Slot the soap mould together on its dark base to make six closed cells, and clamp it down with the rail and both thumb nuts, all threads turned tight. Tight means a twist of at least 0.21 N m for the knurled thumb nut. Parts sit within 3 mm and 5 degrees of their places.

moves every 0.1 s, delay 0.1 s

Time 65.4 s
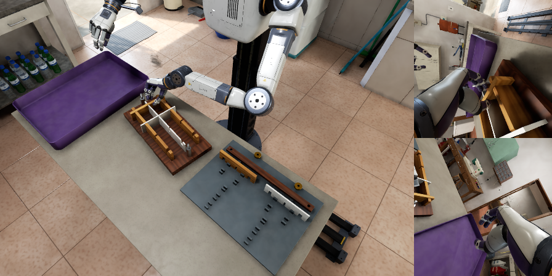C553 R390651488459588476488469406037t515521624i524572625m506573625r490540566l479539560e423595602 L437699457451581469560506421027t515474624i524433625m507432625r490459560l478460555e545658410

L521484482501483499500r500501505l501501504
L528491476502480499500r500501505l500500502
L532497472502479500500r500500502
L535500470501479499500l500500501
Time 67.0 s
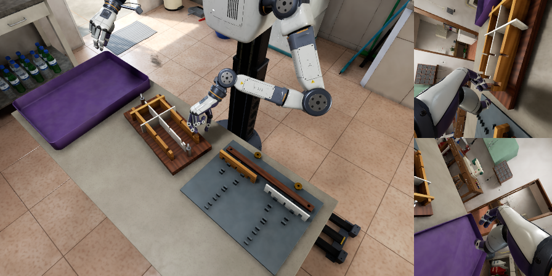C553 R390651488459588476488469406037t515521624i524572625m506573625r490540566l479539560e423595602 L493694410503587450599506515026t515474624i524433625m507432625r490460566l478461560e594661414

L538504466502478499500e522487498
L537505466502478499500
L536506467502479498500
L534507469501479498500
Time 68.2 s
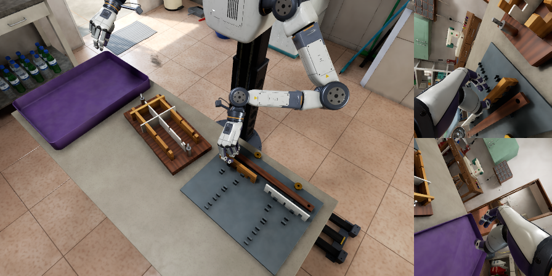C553 R390651488459588476488469406037t515521624i524572625m506573625r490540566l479539560e423595602 L523702384534588468568500573026t515474624i524433625m507432625r490460566l478461560e607656415

hold
L500500500
L500502500
L500506500
L500513500
L500519499
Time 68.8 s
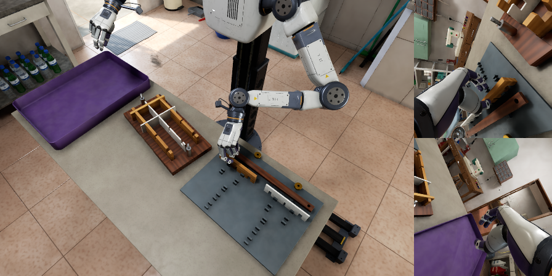C553 R390651488459588476488469406037t515521624i524572625m506573625r490540566l479539560e423595602 L523704384534588468568500573026t515474624i524433625m507432625r490460566l478461560e607656416

L500521499t500496500i500504500m500505500
L500516500
L500510500t500496500i500504500m500505500
Lt500496500i500504500m500505500
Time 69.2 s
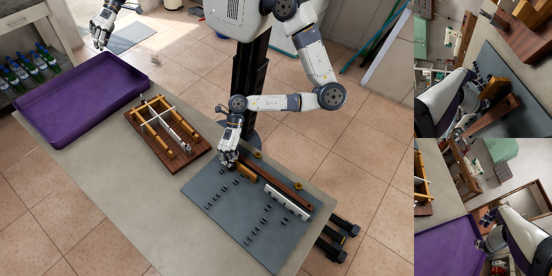C553 R390651488459588476488469406037t515521624i524572625m506573625r490540566l479539560e423595602 L523710383534588468568500573020t515471624i524436625m507436625r490460566l478461560e607659417

Li500504500m500505500
Lt500497500i500504500m500505500
Lt500497500i500505500m500505500
Lt500496500i500505500m500505500
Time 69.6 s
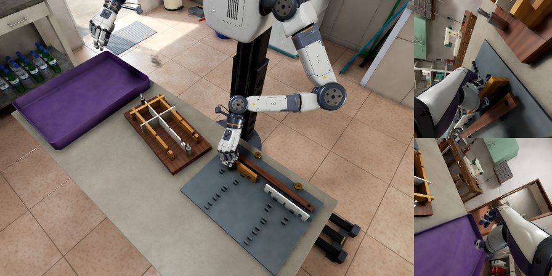C553 R390651488459588476488469406037t515521624i524572625m506573625r490540566l479539560e423595602 L523711383534588468568500573011t515467624i524441625m507442625r490460566l478461560e607659418

Lt499500500i500501500m500501500
Lt500494498i499502499m499503498r500500499l501500499
L500497500t501487495i498505497m499506496r500500497l501500497
L500491500t502482494i498508497m499508496e500495495
L499479500500502500500t502484494r500500497l501500497
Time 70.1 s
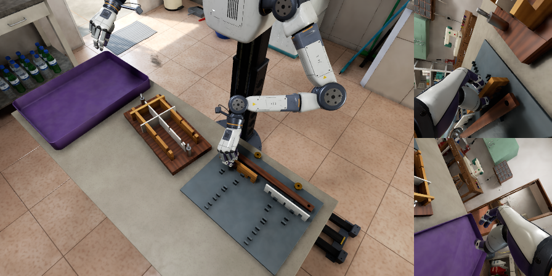C553 R390651488459588476488469406037t515521624i524572625m506573625r490540566l479539560e423595602 L523711383534588468568500573009t515467624i524442625m506443626r490460565l479461559e607659418

L498467501500507500500t502484495m499509496r500500497l501500498
L494460504500512500500l501500498
L490460507500516500500r500500497l500500498
L487464508500519500500
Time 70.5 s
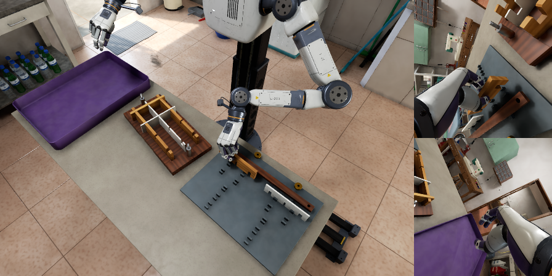C553 R390651488459588476488469406037t515521624i524572625m506573625r490540566l479539560e423595602 L522700384531588465574500567007t515465624i524443625m506443625r490460561l479461555e609653414

L484470509500520500500t501485495r500499497l500500498
L483477510500520500500
L482481511500520500500
L481484511500520500500m500508496r500499498l500499499
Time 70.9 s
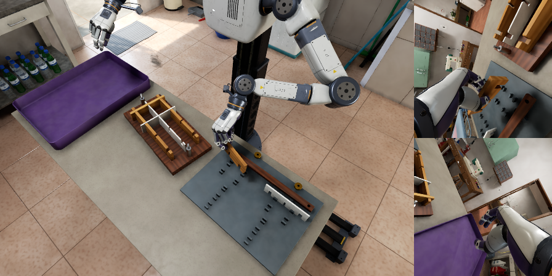C553 R390651488459588476488469406037t515521624i524572625m506573625r490540566l479539560e423595602 L517688387523588459587500549007t515465624i524443625m506443625r490460559l479461553e610647410

L480487511500520500500
L481490510500520500500
L480492510500520501500r499498499l500499499
L480495510501520501500
